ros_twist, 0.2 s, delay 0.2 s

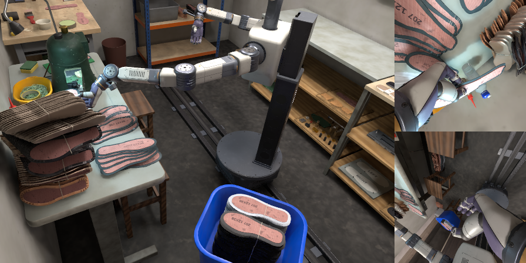R 534 -114 913, -42 91 2, 12 8 -99, 47, tips 16 15 124, 21 77 125, 4 77 126, -12 78 122, -28 80 109. L 661 798 909, 62 78 3, 7 -10 99, 0, tips 16 -36 124, 21 -51 126, 4 -51 124, -13 -47 121, -27 -49 109. Base. Camera -276 1535 1706, 31 -69 -65, -89 -45 6

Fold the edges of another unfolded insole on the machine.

right_twist: {linear: {x: 0.000, y: 0.000, z: 0.000}, angular: {x: 0.00, y: 0.00, z: 0.00}}
right_gripper: {position: 0.047}
right_thumb: {thumb_x: 0.000, thumb_y: 0.000, thumb_z: 0.000}
right_index: {index_x: 0.000, index_y: 0.000, index_z: 0.000}
right_middle: {middle_x: 0.000, middle_y: 0.000, middle_z: 0.000}
right_ring: {ring_x: 0.000, ring_y: 0.000, ring_z: 0.000}
right_little: {little_x: 0.000, little_y: 0.000, little_z: 0.000}
left_twist: {linear: {x: -0.003, y: -0.034, z: 0.004}, angular: {x: 0.00, y: 0.00, z: 0.18}}
left_gripper: {position: 0.000}
left_thumb: {thumb_x: 0.000, thumb_y: 0.000, thumb_z: 0.000}
left_index: {index_x: 0.000, index_y: 0.000, index_z: 0.000}
left_middle: {middle_x: 0.000, middle_y: 0.000, middle_z: 0.000}
left_ring: {ring_x: 0.000, ring_y: 0.000, ring_z: 0.000}
left_little: {little_x: 0.000, little_y: 0.000, little_z: 0.000}
cmd_vel: {linear: {x: 0.000, y: 0.000}, angular: {z: 0.00}}
